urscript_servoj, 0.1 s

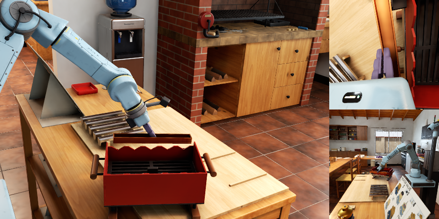R joints -51 42 -50 109 -130 -22 3, 614 100 146, 48 -17 -86, -35 -94 0, 2. Torso joints 483. Base. Camera 123 -796 657, 47 79 -38, 87 -50 4
servoj([-0.8854, 0.7317, -0.8717, 1.9020, -2.2740, -0.3844, 0.0535])
rq_move(248)
set_torso([0.483])
set_base([0.000, 0.000, 0.0000])

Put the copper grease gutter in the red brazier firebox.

servoj([-0.9205, 0.7177, -0.9210, 1.9505, -2.2766, -0.3892, 0.0867])
rq_move(255)
